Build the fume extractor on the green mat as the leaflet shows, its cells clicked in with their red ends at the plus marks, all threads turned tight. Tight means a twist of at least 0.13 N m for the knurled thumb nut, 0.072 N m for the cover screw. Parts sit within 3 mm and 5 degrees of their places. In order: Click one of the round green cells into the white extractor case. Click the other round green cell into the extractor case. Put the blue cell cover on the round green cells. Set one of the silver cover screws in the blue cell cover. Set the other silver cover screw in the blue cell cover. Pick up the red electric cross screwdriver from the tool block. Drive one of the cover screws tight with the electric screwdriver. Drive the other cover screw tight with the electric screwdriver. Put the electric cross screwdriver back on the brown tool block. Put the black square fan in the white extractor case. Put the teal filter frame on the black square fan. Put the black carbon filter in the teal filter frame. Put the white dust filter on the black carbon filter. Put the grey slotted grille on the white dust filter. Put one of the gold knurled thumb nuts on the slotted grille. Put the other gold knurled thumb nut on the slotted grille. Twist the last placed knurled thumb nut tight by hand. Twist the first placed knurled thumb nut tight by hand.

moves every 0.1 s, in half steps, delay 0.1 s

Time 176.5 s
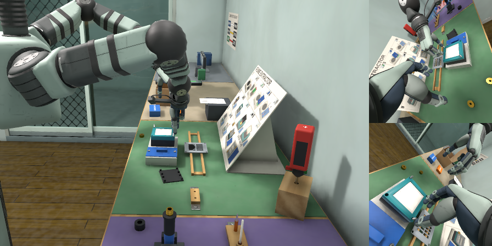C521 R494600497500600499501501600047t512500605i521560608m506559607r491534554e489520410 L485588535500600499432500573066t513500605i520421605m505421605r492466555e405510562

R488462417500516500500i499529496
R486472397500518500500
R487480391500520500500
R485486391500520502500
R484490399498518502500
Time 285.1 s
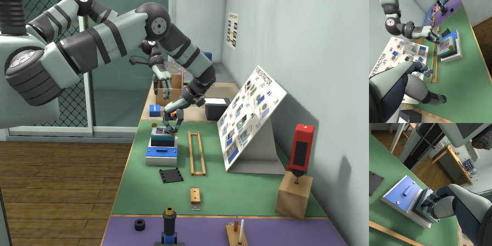C521 R493602490500600501406500535001t512531605i519544604m505546604r492533555e481511444 L480589546500600500436500577061t512497605i520425605m506424605r492466555e404506560

R503518492498620502500e502462427
R501520490498620500500i501505502m500503502
R501520490498620500500t500501500i501506503
R499520488498620502500i501507503m501504502e481466474
R497520488498618502500i502508503
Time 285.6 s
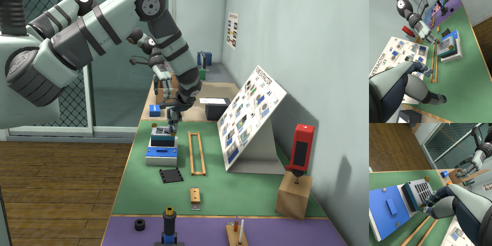C521 R494602490500600501484499599001t512531605i519543605m505546605r492533555e477499430 L480589546500600500436500577061t512497605i520425605m506424605r492466555e404506560

R495520489496616502500t501501500i502509503m501504502
R493520489498608502500
R493520489498600502500i502510503
R493522491498594504500t500499500i502511502e458492586
R491522493498590504500i502511502e471508580
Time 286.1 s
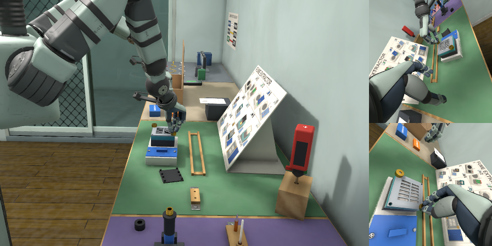C521 R494601489501600501570499572001t513532605i519544605m506548605r492533555e466490441 L480589546500600500436500577061t512497605i520425605m506424605r492466555e404506560

R491522493498592502500i502511502m500502502e488526570
R491520495498600504500i502511502e483534580
R491518495498600504500e472534588
R492506497498568502500i502510503m500502502e476520555
R492496497500520502500e493502511
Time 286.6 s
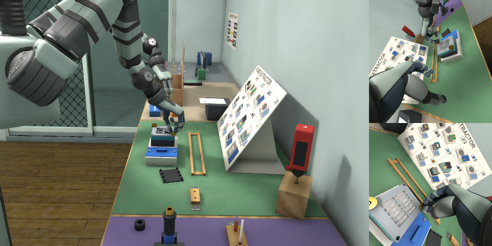C521 R493601489501600499600499502005t513532604i520550605m505549606r492533555e459494458 L480589546500600500436500577061t512497605i520425605m506424605r492466555e404506560

R497496494502462502500i502506502e520488461
R499498492502418502500i499495499m500500501e536480427
R499498490500404500500i499492498m500500501e531478422
R501498492502406498500e528486428
R502498496502408500500i499496499e543502418
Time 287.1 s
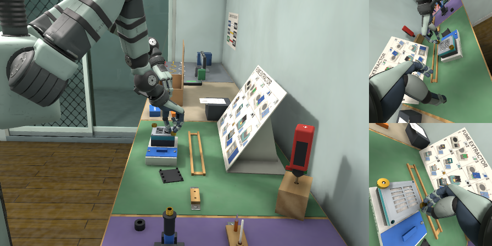C521 R493601488500600499580501560004t513531605i521549606m505547606r492533555e464490443 L480588546500600500436500577061t512497605i520425605m506424605r492466555e403505560

R504498498500410500500m500501500
R504498498500408500500
R504498498502400500500m500500499
R502498498502390500500
R500498500500386500500m500499499
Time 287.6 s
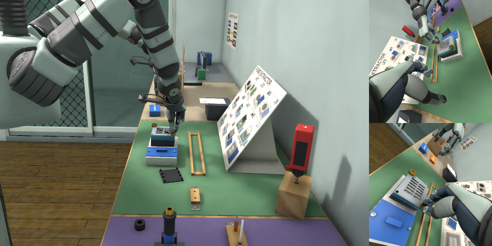C521 R493601488499600500505500600003t513531605i520547605m505548606r492533555e475496426 L480589546500600500436500577061t512497605i520425605m506424605r492466555e403506560

R500500502500386500500
R500500502500384500500
R500500500500384500500
R498498502500386500500
R496500502500386500500
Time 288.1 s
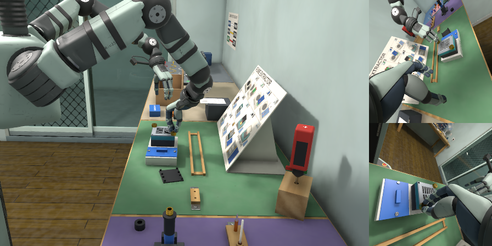C521 R494601489500600500416500554003t513531605i520547605m505547605r492533555e481507438 L480589546500600500436500577061t512497605i520425605m506424605r492466555e403505560

R494500501500386500500
R494500501498390500500
R496508500498424500500
R498520498
R499520494500532498500
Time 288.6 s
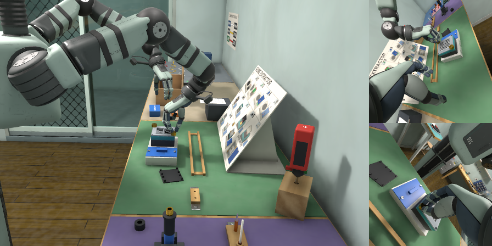C521 R494601490499600500402499481003t513531605i520546605m505547605r492533555e479516454 L480589546500600500436500577061t512497605i520425605m506424605r492466555e403505560

R501520494500584500500
R505520493500612500500i501503501m500501501
R505518493500618502500m500502501e513464420
R503518492498620502500i501504502e507462419
R503518490498620502500i501505502
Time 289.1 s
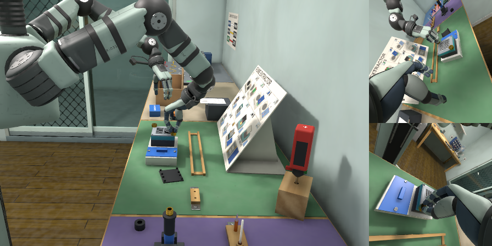C521 R493602490500600501423499564001t512531604i519544604m505546604r492533555e481507436 L480589546500600500436500577061t512497605i520425605m506424605r492466555e404506560

R501518490498620500500i501506502m500502502
R499520488498620500500
R497520488498620502500i501507503m500503502
R495520489496618502500t501501500
R493520489496614502500i502508503
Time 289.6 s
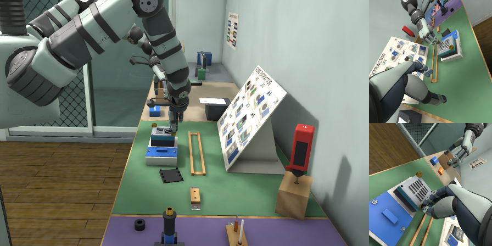C521 R494602490500600501517499599001t512532604i519544605m505546605r492533555e476497427 L480589546500600500436500577061t512497605i520425605m506424605r492466555e404506560

R493520489498608502500i502509503m501503502e479488547
R491520489498600502500t501500500e491506547
R491520491498592504500i502510503e488510570
R491520493498588504500e469510600
R491522495498594502500i502510502e461518615
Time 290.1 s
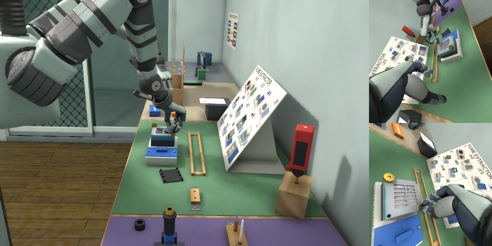C521 R494602489501600501587499550002t513532604i520545605m506548605r492533555e468493442 L480588546500600500436500577061t512497605i520425605m506424605r492466555e404506560

R489520495498604502500t499500500e459530612
R491512495498580502500i502510502
R492500497498538504500m500500502
R496496496i502508502
Ri500501500
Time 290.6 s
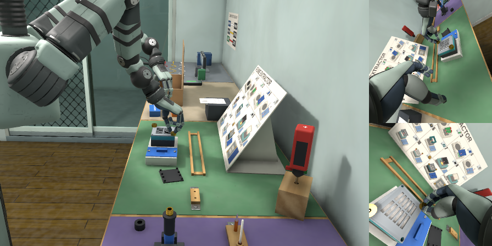C521 R493601489500600499600500499008t512532604i521555607m506550607r492533555e461495456 L480589546500600500436500577061t512497605i520425605m506424605r492466555e403506560

R495498495502500500500i499494499m500498500
Ri499493498m499498499
Ri499495499m499497499
R502498496500468498500i499497499m500498498
R504498496500426498500m500500499
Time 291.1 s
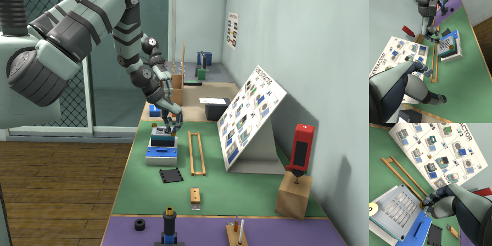C521 R492601489500600499600500508003t512532604i520548606m505547606r492533555e462494454 L480589546500600500436500577061t512497605i520425605m506424605r492466555e403506560

R503498494502402500500e534480413
R501500492502400500500e521480421
R501496494502404500500e522490429
R502496498502406500500
R504496502502406500500
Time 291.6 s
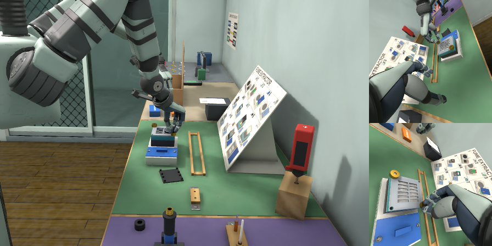C521 R493601488500600500559500581003t512532604i520547605m505547605r492533555e470491433 L480588546500600500436500577061t512497605i520425605m506424605r492466555e403505560

R504500500500400500500
R502498500500392500500
R500498500500386500500
R500498502500384498500
R500500502500384498500
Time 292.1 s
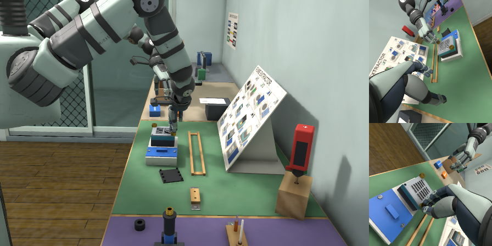C521 R494601489500600500466500594003t512532604i520547605m505547605r492533555e478500428 L480589546500600500436500577061t512497605i520425605m506424605r492466555e403505560

R498500502500386500500
R498500500500386500500
R496500500498386500500
R496498500498386500500
R496498502498388500500
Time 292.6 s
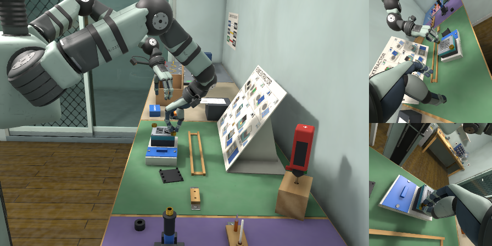C521 R494601489500600500402500517003t512532604i520547605m505547605r492533555e480511446 L480589546500600500436500577061t512497605i520425605m506424605r492466555e403505560

R496508500498418500500
R496520498
R498520496500526500500
R499518494502580500500
R503518494502610500500i501503501
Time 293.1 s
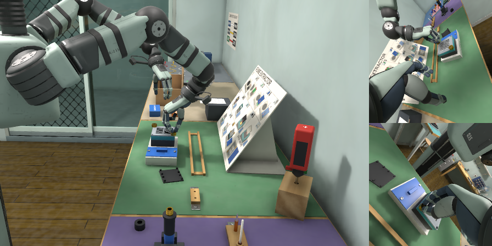C521 R493602490500600501400500505000t512532604i519544604m505545604r492533555e480514449 L480588546500600500436500577061t512497605i520425605m506424605r492466555e403505560

R503518494500618502500t501500500i501504502
R503518494498620502500i501505502m501503501
R501516492498620502500m501503502e499466426
R501518492498620502500i501506503
R499518490498618502500t502499500i501507503m500503502
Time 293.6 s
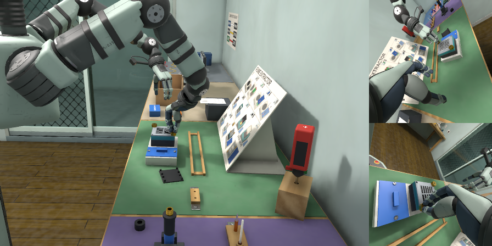C521 R494602490500600501454499589000t512532604i519544604m505546604r492533555e480503430 L480589546500600500436500577061t512497605i520425605m506424605r492466555e404506560

R497518490498618502500m500504502
R497518490498618502500i502509503m500504502
R495518491498612502500
R493518491498604502500i502510503e476482549
R493518491498596502500i502511503e470488574
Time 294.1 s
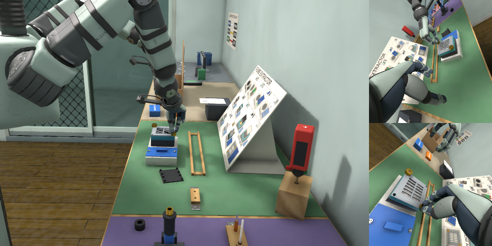C521 R494602489501600501550499587001t513531604i519544605m505547605r492533555e473494431 L480589546500600500436500577061t512497605i520425605m506424605r492466555e404506560

R493518491498590502500m500504503
R491520493498588502500t499500500i502511503e458504604
R491520495498592502500e471522594
R491520495500602504500i503511502e471534596
R494514497500590502500i503511502e469528580
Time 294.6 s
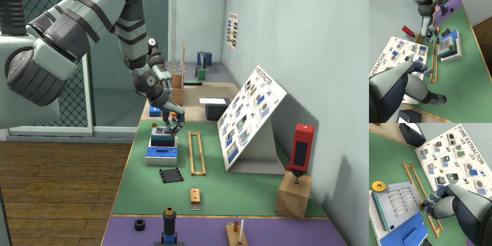C521 R493602489501600501598499521003t513531604i519546605m505548605r492533555e462493453 L480589546500600500436500577061t512497605i520425605m506424605r492466555e404506560

R494502497500550502500m501502502
R495494495500496502500
R497496492500440502500i499497499
R499498492500408500500i498492499e537480421
R501498492500404500500m500501500e528480426
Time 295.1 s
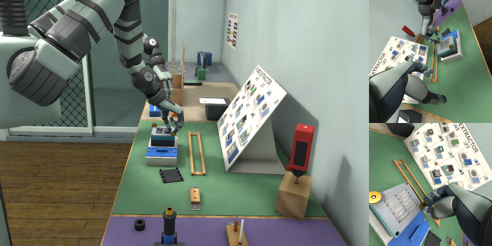C521 R493601489500600499593500537006t513531604i521552606m506548606r492533555e463492448 L480589546500600500436500577061t512497605i520425605m506424605r492466555e403506560

R502498496502410500500i499495499m500501500e524488433
R502496498502410500500
R502496500502408500500m499499499
R504498498500404500500
R504498498500396500500
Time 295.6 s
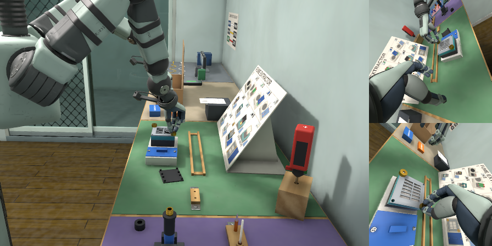C521 R493601488500600499535501593004t512531604i520547605m505548605r492533555e472493429 L480589546500600500436500577061t512497605i520425605m506424605r492466555e403506560

R502498498500390500500m500499500
R500498500502386498500
R500500502500384498500
R500500502500384500500
R498500502498386500500
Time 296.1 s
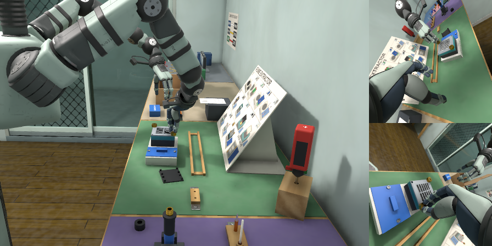C521 R494601489501600500438500579003t512531604i520547605m505547605r492533555e480503433 L480589546500600500436500577061t512497605i520425605m506424605r492466555e403506560

R496500500498386500500
R496498500498386500500
R496498500498386500500
R496502500498400500500
R496514500500442500500
